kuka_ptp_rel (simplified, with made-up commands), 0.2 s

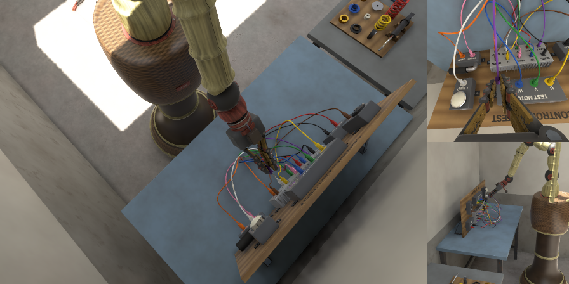R joints -3 2 58 99 -10 -24 7, 639 56 279, 70 11 -70, -14 99 2, 12. Torso joints 414. Base. Camera 679 -134 1046, -25 12 -96, 55 83 -4

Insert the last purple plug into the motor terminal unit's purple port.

PTP_REL {A1 -0.97, A2 3.50, A3 -0.79, A4 -3.59, A5 -1.98, A6 0.78, A7 0.98}
GRIP(0.4)
